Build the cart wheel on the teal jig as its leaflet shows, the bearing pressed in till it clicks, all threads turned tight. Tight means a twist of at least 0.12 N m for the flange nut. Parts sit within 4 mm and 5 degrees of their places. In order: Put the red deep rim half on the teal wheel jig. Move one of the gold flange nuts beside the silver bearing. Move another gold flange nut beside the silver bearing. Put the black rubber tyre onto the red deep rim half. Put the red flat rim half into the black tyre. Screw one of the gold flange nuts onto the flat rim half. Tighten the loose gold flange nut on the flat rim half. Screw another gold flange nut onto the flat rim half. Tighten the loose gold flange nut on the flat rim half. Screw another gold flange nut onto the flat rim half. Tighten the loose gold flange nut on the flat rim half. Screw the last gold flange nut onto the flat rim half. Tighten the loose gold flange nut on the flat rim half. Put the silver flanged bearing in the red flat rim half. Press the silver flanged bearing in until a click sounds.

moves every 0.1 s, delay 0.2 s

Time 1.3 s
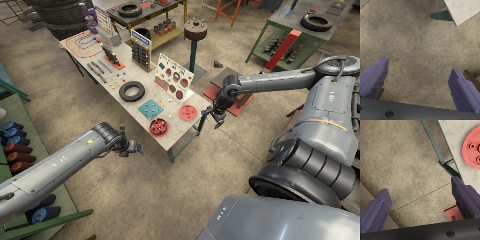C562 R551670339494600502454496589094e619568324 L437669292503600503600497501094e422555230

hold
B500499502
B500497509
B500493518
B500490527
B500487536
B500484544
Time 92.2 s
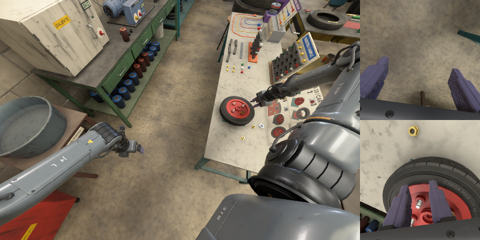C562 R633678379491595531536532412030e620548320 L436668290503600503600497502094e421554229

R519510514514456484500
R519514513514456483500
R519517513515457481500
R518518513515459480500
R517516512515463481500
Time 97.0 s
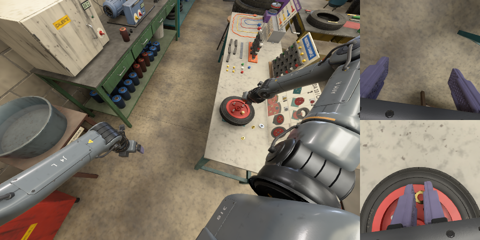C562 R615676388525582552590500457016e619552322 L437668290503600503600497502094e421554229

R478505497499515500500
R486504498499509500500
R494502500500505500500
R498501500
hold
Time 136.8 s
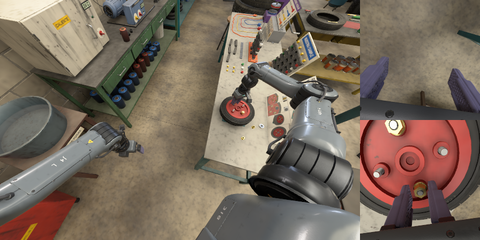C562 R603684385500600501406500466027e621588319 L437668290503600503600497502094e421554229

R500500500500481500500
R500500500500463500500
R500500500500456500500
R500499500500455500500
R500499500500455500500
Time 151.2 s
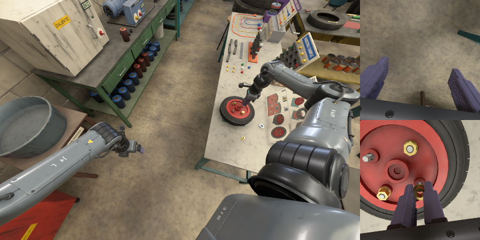C562 R617680381500600500532500595016e628583314 L437668290503600503600497502094e421554229

R500500500501500503500
R501500500502500506500
R502500499503500509500
R502501500503500511500
R501503500503500508500
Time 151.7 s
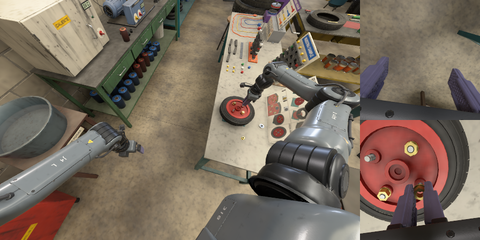C562 R617680380492600503532500595016e630586310 L437668290503600503600497502094e421554229

R500505500502500505500
R500507500
R500508500
R500506501
R500504500
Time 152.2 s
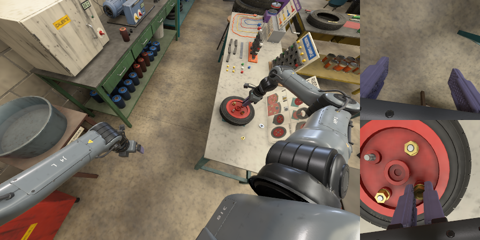C562 R618683380483598505531500595016e631588308 L437668290503600503600497502094e421554229

R500502500
hold
hold
R500500501500500500511
hold
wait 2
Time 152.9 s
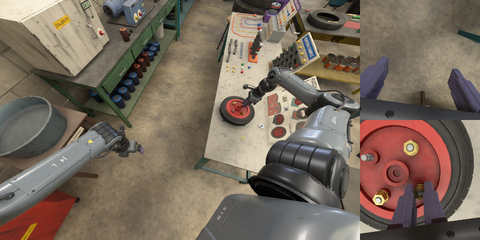C562 R618684380483598505531500595016e631589308 L437668290503600503600497502094e421554229

hold
hold
R500500499499500498500
R501499499498500493500
R501499499497500490500
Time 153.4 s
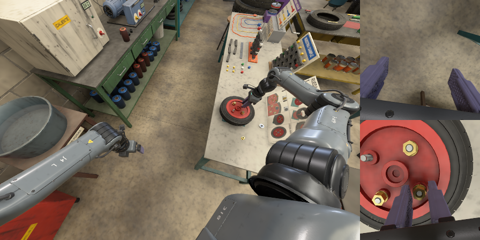C562 R618684380484599505532500595027e630588309 L437668290503600503600497502094e421554229

R501500499496500489500
R501500499497500491500
hold
hold
hold
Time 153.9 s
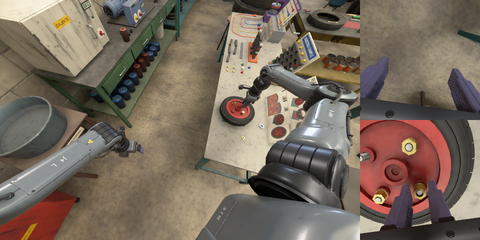C562 R618684380500600500531500595027e628584314 L436668290503600503600497502094e421554229

hold
R500500501500500500473
R500500500
hold
hold
hold
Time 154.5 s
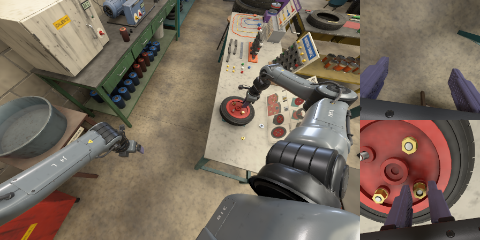C562 R618684380500600500532500595027e628584314 L437668290503600503600497502094e421554229

hold
hold
hold
R500500500500513500500
R500500500500536500500
R500500500500552500500
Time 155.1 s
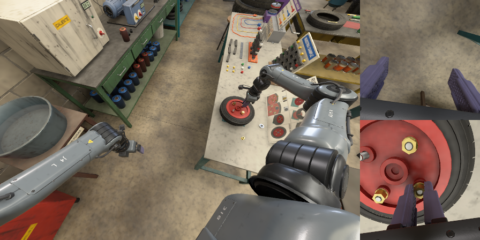C562 R618684380500600500534500594016e628585313 L437668290503600503600497502094e421554229

R500500500500557500500
R500500501500557500500e499505499
R500500501500557500500e499500502
R501500501500557500500e500500500
R501500501500557500500e500499500
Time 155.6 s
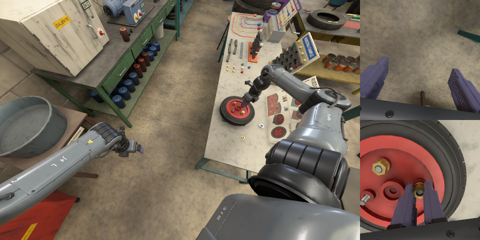C562 R618684380500600500597500523016e627589312 L437668290503600503600497502094e421554229

R501500501500557500500e500497501
R501500501500557500500e500499500
R502500501500557499500e499501501
R502500501500557499500e499500501
R502500501500557500500e500500500
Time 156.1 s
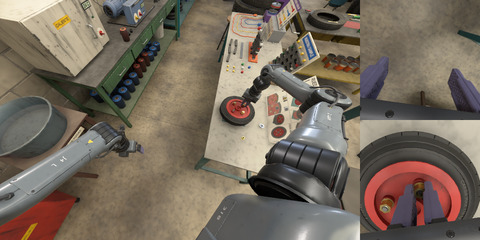C562 R618684380500600500565500424016e627589313 L436668290503600503600497502094e421554229

R502500500500557500500e500501501
R502500500500557499500e500499501
R502500500500557499500e500498501
R503500500500557500500e500500500
R503500499500557500500e500500501
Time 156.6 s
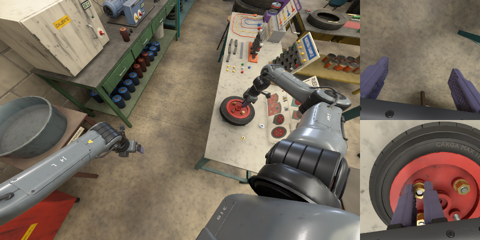C562 R618684380500600500463500407016e627589313 L436668290503600503600497502094e421554229

R502500499499557500500e499501501
R502500499499557500500e499501501
R502500499500557500500e501498500
R502500498500557500500e501498501
R501500498499557500500e500500499
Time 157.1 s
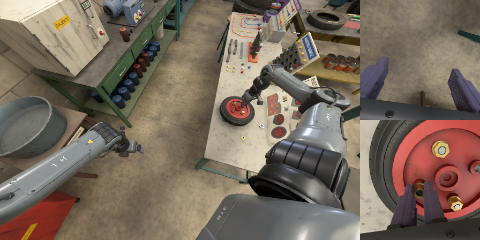C562 R618684380500600500401500490016e627589313 L436668290503600503600497502094e421554229

R501500498499557500500
R501500498500544500500
R501500499500521500500
hold
hold
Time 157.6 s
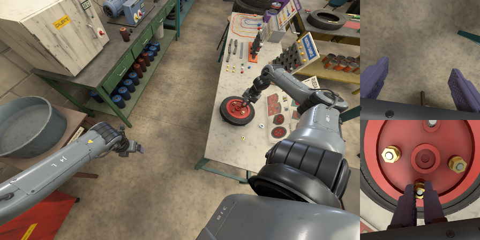C562 R618684380500600500433500574016e627592312 L436668290503600503600497502094e421554229

hold
R500500499499500500511
hold
hold
R500500499500499500500
hold
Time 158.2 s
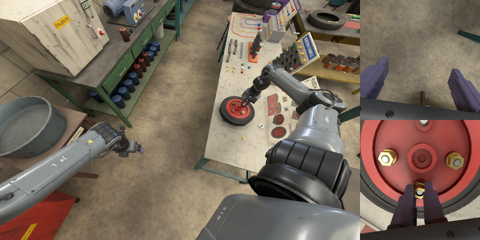C562 R618684380500600500434500575019e627592312 L437668290503600503600497502094e421554229

hold
R500500500500487500500
R500500500500464500500
R500500500500448500500
R500499500500444500500e501483505
